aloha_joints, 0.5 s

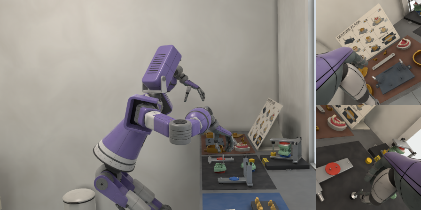R joints 108 58 -76 134 57 -72 52, 460 -118 92, 0 0 -100, 91 42 0, 27, tips 16 27 124, 21 68 125, 4 69 125, -12 71 122. L joints -31 74 113 124 99 -98 19, 320 419 292, 0 0 -100, -100 0 0, 96, tips 15 12 123, 21 -106 124, 4 -106 125, -13 -107 122. Torso joints 338. Base. Camera 344 -1876 558, -11 99 -12, 99 11 -6
[-0.548, 1.285, 1.967, 2.166, 1.736, -1.715, 0.332, 1.00, 0.015, 0.012, 0.123, 0.021, -0.106, 0.124, 0.004, -0.106, 0.125, -0.013, -0.107, 0.122, 1.883, 1.019, -1.332, 2.331, 0.989, -1.257, 0.908, 0.28, 0.016, 0.027, 0.124, 0.021, 0.068, 0.125, 0.004, 0.069, 0.125, -0.012, 0.071, 0.122, 0.338, 0.000, 0.000, 0.000]

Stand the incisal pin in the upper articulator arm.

[-0.549, 1.284, 1.967, 2.166, 1.736, -1.715, 0.331, 1.00, 0.015, 0.012, 0.123, 0.021, -0.106, 0.124, 0.004, -0.106, 0.125, -0.013, -0.107, 0.122, 1.766, 1.014, -1.382, 2.313, 0.833, -1.193, 0.937, 0.33, 0.015, 0.023, 0.125, 0.021, 0.070, 0.125, 0.004, 0.070, 0.125, -0.012, 0.071, 0.122, 0.338, 0.000, 0.000, 0.000]
